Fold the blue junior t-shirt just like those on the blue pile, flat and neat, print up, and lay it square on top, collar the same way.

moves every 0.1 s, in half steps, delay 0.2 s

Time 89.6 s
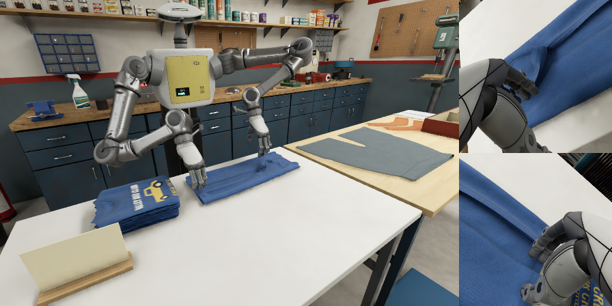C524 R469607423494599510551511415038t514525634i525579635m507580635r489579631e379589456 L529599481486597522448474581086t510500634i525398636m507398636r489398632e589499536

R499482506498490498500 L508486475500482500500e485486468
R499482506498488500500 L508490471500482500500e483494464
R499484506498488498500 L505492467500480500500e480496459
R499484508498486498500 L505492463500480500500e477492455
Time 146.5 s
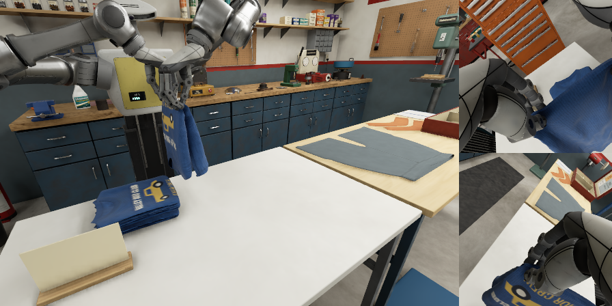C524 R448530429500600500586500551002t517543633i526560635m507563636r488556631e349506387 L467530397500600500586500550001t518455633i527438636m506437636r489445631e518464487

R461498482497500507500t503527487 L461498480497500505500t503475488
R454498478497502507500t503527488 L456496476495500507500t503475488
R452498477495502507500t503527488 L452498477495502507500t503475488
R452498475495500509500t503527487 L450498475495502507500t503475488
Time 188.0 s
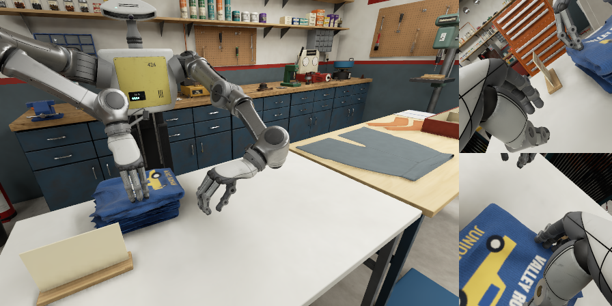C524 R431587389489597520549523416104t509490633i525612635m507613635r489614631e349483391 L488591365463591480580542543029t515472634i525427635m507427635r489426631e498536462

R500508502
R498506502
Rm500499501
R500498502
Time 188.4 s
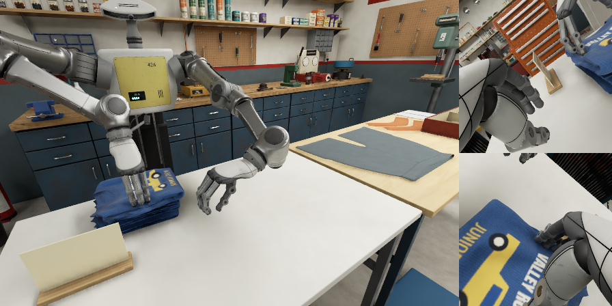C524 R431590389489597520549523416104t509490633i525612635m507613635r489614631e349485390 L488591365463591480580542543029t515472634i525427635m507427635r489426631e498536462

R500492502
R501484504
R503474506e509478507
R507468507
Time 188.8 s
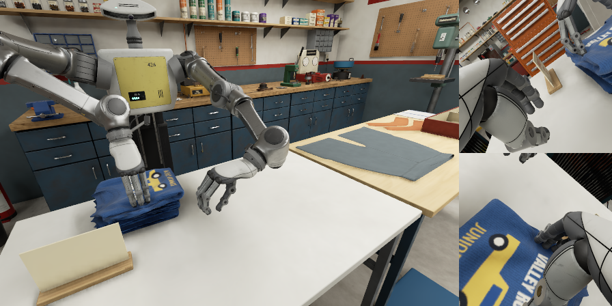C524 R431590389489597520549522416104t509490633i525612635m507612636r489614631e349485390 L488591365463591480580542543029t515472634i525427635m507427635r489426631e498536462

R516466512
R522470515m500501499
R527482518
R533492521
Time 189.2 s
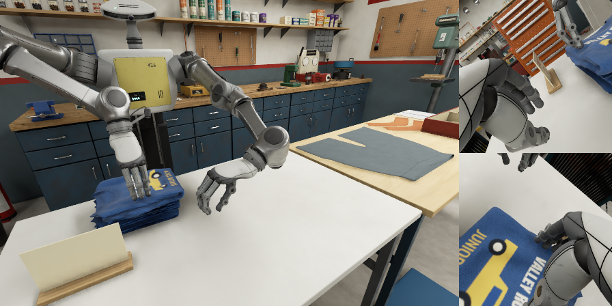C524 R433584390489597520549522416104t509490633i525612635m507612636r489614631e350480391 L488591365463591480580542543029t515472634i525427635m507427635r489426631e499537462

R531502520
R527510518
R518518513
R512522510e526516496
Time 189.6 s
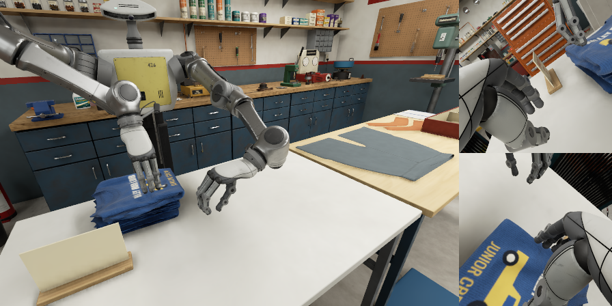C524 R439582394489597520549523416104t509490633i525612635m507613635r489614631e357480392 L488591365463591480580542543029t515472634i525427635m507427635r489426631e498537462

R507522507
R503522506
R498518502
R498514502
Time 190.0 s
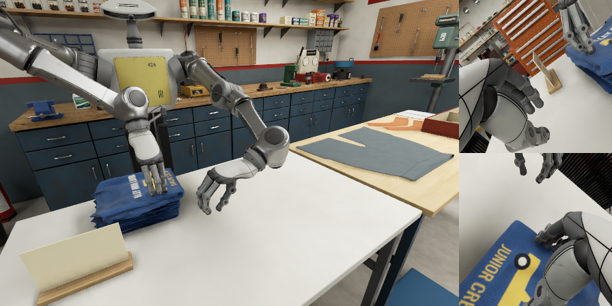C524 R442586396489597520549523416104t509490633i525612635m507613635r489614631e362483391 L488591365463591480580542543029t515472634i525427635m507427635r489426631e498536462

R500510502
R500506502
Rm500500501
hold
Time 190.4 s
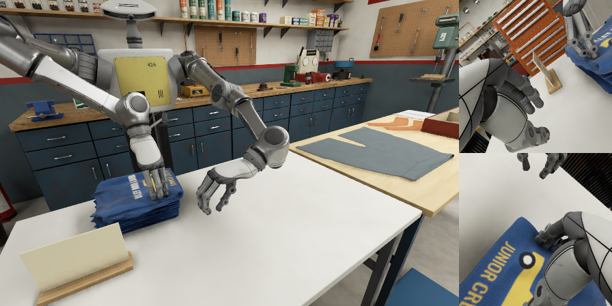C524 R443590396489597520549523416104t509490633i525612635m507613635r489614631e362486390 L488591365463591480580542543029t515472634i525427635m507427635r489426631e498536462

R498492502
R498482502
R498472502
R498464502 Le498510502
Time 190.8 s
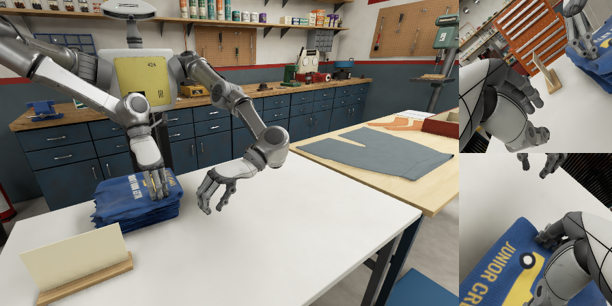C524 R443590396489597520549522416104t509490633i525612635m506613636r489614631e362486390 L488591365463591480580542543029t515472634i525427635m507427635r489426631e498536462

R494458501
R488454500
R482454499e481464511
R478456499
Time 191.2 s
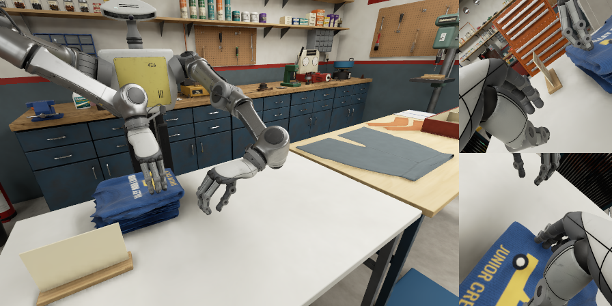C524 R442583396489597520549522416104t509490633i525612635m506613636r489614631e360481392 L488591365463591480580542543029t515472634i525427635m507427635r489426631e498537462

R476460500
R474466500
R484480500
R494492501
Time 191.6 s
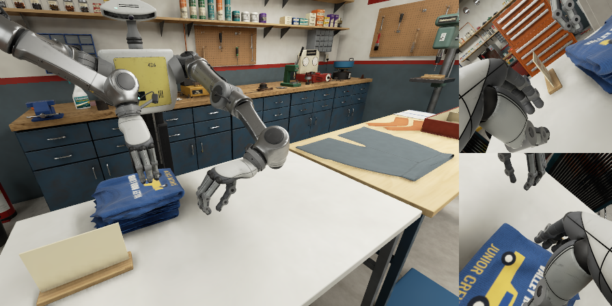C524 R437574395489597520549522416104t509490633i525612635m506613636r489614631e353473394 L488591366463591480580542543029t515472634i525427635m507427635r489426631e498537462

hold
hold
R497496505 L500494512502498498500t500502500i500499500m500498500r500498500e519480505
R492492503 L498484516501500496500t499505500i500495500m500495500r500495500e538454509
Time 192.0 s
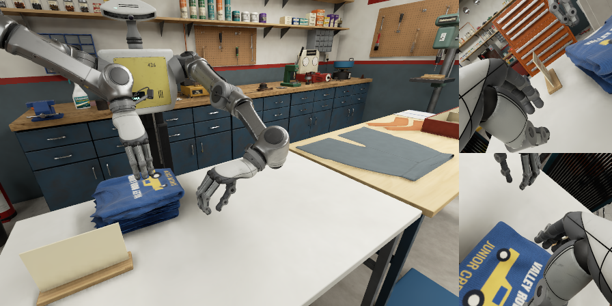C524 R435572395489597520549523416104t509490633i525612635m506613636r489614631e350471394 L488591366463591480580542543029t515472634i525427635m507427635r489426631e498537462

R486486504498500500500 L499464520501500494500t499508499i500492500m500492500r500492500e555434514
R482482505 L500454524505500491500t498510499i500490500m500490500r500490500
R476480504498500498500 L500448528506500489500t498511500i500489500m500489500r500489500
R472478502498500498500 L500450530506500489500t498511500i500489500m500489500r500489500
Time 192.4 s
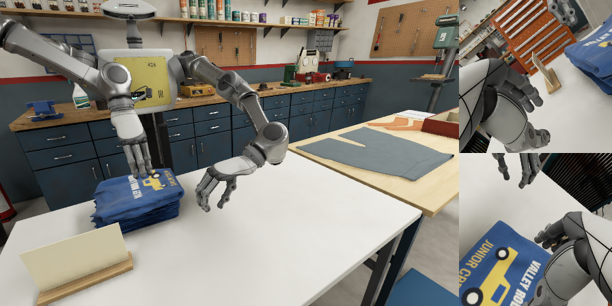C524 R434570395489597519549522416104t509490633i525612635m506613636r489614631e349470395 L488589367465592481581539544038t514476634i525422635m507422635r489422631e506527465

R472478500498500498500 L502450530506500489500t498511500i500489500m500489500r500489500
R472478502498500498500 L505450532506500489500t498511500i500490500m500489500r500489500
R472478502 L505452534506500489500t498511500i500490500m500489500r500489500
R472480502498500500500 L505454534506500489500t498511500i500489500m500489500r500490500
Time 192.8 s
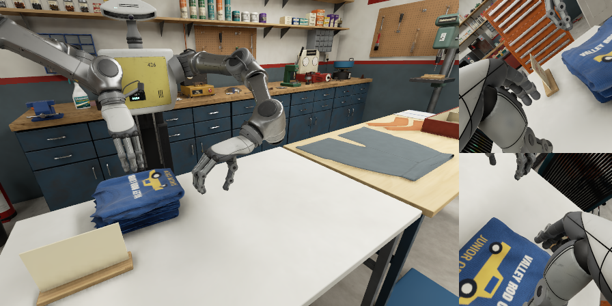C524 R428566395490598518550520416104t509490633i525612635m506613636r489614631e342468396 L489578372474595485584530546066t512490634i525408635m507408635r489407631e515509469

R470480502498500500500e473488512 L507454535507502491500t498510500i500489500m500490500r500491500
R470480502498500498500e470490513 L505456536507502491500t499510499i500494500m500490500r500490500
R472480502498500498500e469494511 L504458538506500489500i500497500
R470482502498500500500e469496511 L506458540506500489500i500496499e509458521
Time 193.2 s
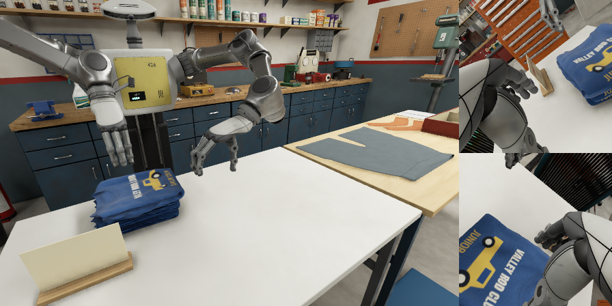C524 R422562395491598516550519415104t509490633i525612635m506613636r489614631e334466399 L491568379482598489586521547095t510504634i525393636m507394635r489394631e519494475

R468482503498500500500e468496513 L506460542506500489500
R470482502498500498500e468498513 L506462544507500491500
R470484502498500498500 L505462546507500491500e505460523
R470484502 L505462546507500491500e510470527
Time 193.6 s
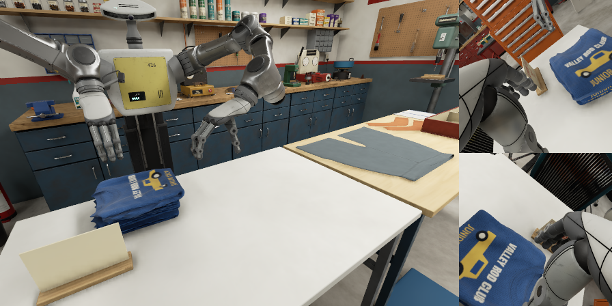C524 R416558395492599515550517415104t509490633i525612635m506613636r489614631e325465402 L492560387490599494587512547104t509510633i525388635m507388635r489387631e522482481

R472486502498500500500e483478521 L506466542507500491500
R476488502e498456527 L506472538505502491500
R482490503498500500500e512448527 L502480530503502495500
R488494504e520450523 L503488520502500498500e505498507
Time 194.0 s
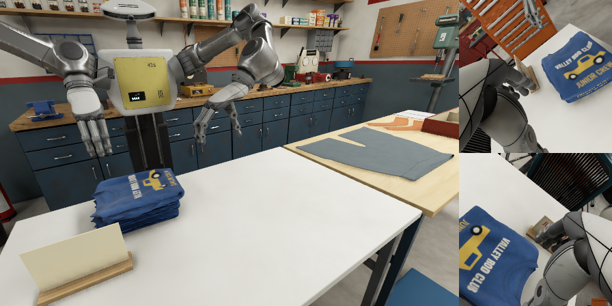C524 R409555395493599513550515415104t509490633i525612635m506613636r489614631e318463406 L494552397497600498588503548104t509510633i525387635m507388635r489387631e524473488

R494496503e516470514 L501494510e506506501
Re510490502 L501498504502500500500e501508496
hold
hold
